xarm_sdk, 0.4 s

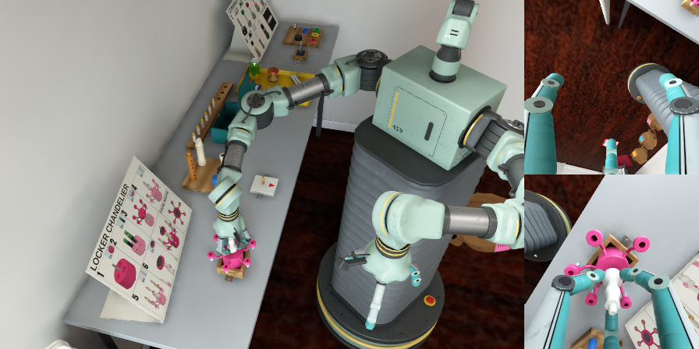R 617 -196 110, 1 0 -100, 71 -70 0, 24, tips 0 -20 146, 19 11 146, -17 10 147. L 556 259 401, 0 0 -100, 0 -100 0, 142, tips 0 82 147, 71 -41 147, -71 -41 147. Base. Camera 1022 478 1236, -43 -54 -72, -77 64 -2
right.set_servo_cartesian([616.6, -195.7, 110.3, 179.8, -0.2, 45.4])
right.set_gripper_position(146)
right.move_thumb(0.0, -19.5, 146.5)
right.move_index(18.8, 10.9, 146.2)
right.move_middle(-16.8, 9.8, 146.6)
left.set_servo_cartesian([555.8, 259.3, 401.4, 180.0, 0.1, 0.0])
left.set_gripper_position(850)
left.move_thumb(0.0, 82.0, 146.6)
left.move_index(71.1, -41.0, 146.5)
left.move_middle(-71.1, -41.0, 146.5)
base.move(0.0, 0.0, 0.0)

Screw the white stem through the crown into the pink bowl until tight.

right.set_servo_cartesian([616.4, -196.0, 101.8, 179.8, -0.2, 45.4])
right.set_gripper_position(56)
right.move_thumb(0.0, -11.0, 142.8)
right.move_index(10.5, 5.8, 142.8)
right.move_middle(-7.6, 3.5, 142.3)
left.set_servo_cartesian([555.7, 259.2, 401.4, 180.0, 0.1, 0.0])
base.move(0.0, 0.1, 0.0)
